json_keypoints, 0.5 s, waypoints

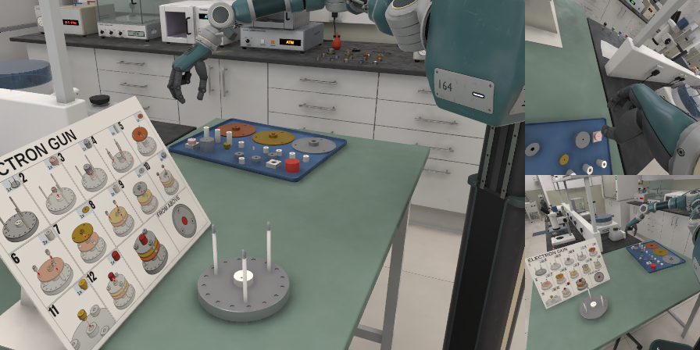R 400 -624 168, 0 0 -100, 100 1 0, 35, tips 15 22 125, 24 72 126, 6 72 126, -10 40 66, -21 39 60. Base. Camera 805 635 523, -40 -82 -41, -90 44 -1
{"arm": {"points": [400.0, -624.0, 288.1, 372.5, -624.1, 168.0, 427.8, -623.8, 168.1], "thumb": [14.9, 21.7, 124.6], "index": [23.9, 72.4, 125.6], "middle": [5.9, 71.8, 125.7], "ring": [-10.0, 40.3, 66.1], "little": [-21.3, 39.0, 59.7]}, "base": [0.0, 0.0, 0.000]}

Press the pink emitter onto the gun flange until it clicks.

{"arm": {"points": [397.2, -668.6, 205.9, 369.3, -671.5, 85.9, 425.4, -666.6, 86.0], "thumb": [15.0, 20.9, 124.7], "index": [23.9, 72.7, 125.7], "middle": [5.9, 72.0, 125.8], "ring": [-10.1, 40.4, 65.4], "little": [-21.0, 39.0, 59.9]}, "base": [0.0, 0.2, 0.000]}
